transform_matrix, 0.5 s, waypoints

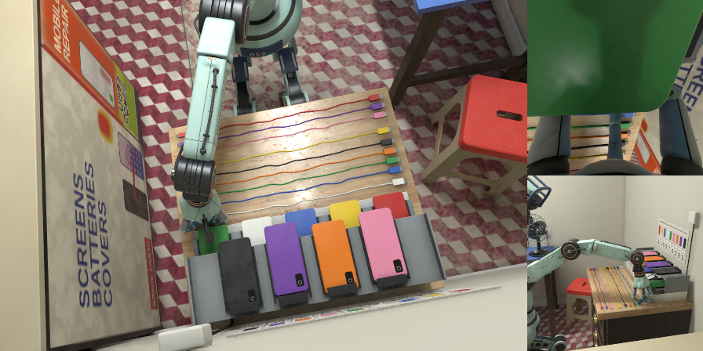R 638 -237 3, 14 -17 -97, -39 -91 10, 15, tips 0 -16 132, 14 8 132, -12 7 131. Base. Camera 867 -41 1054, -28 -2 -96, 17 98 -7
matrix: 0.909 -0.390 0.145 0.638 -0.365 -0.915 -0.173 -0.237 0.200 0.104 -0.974 0.003; gripper: 0.015; thumb: 0.000 -0.016 0.132; index: 0.014 0.008 0.132; middle: -0.012 0.007 0.131
base: 0.000 0.000 0.000

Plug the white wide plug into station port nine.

matrix: 0.909 -0.390 0.147 0.639 -0.365 -0.915 -0.170 -0.238 0.200 0.101 -0.974 -0.001; gripper: 0.001; thumb: 0.000 -0.007 0.133; index: 0.007 0.005 0.133; middle: -0.007 0.004 0.133
